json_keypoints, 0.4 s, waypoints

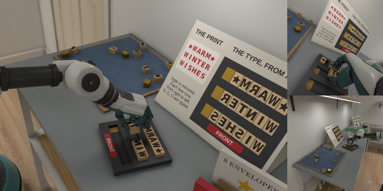R 431 -707 63, 11 -6 -99, 87 -48 13, 22, tips 15 27 124, 24 64 126, 6 65 125, -10 43 56, -22 42 51. Base. Camera -8 -1143 635, 58 54 -60, 71 -70 6
{"arm": {"points": [417.9, -699.2, 181.7, 412.5, -696.7, 59.9, 449.3, -717.0, 65.3], "thumb": [14.6, 27.4, 124.2], "index": [23.8, 64.5, 125.7], "middle": [6.4, 65.2, 125.0], "ring": [-9.9, 42.8, 55.7], "little": [-21.6, 41.5, 50.6]}, "base": [0.0, 0.0, 0.000]}

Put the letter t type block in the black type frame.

{"arm": {"points": [408.8, -711.5, 180.2, 411.9, -712.5, 59.4, 436.7, -724.5, 63.4], "thumb": [16.5, 42.4, 120.2], "index": [22.6, 56.9, 123.5], "middle": [5.8, 59.2, 122.9], "ring": [-10.2, 42.4, 55.8], "little": [-20.9, 40.8, 51.0]}}
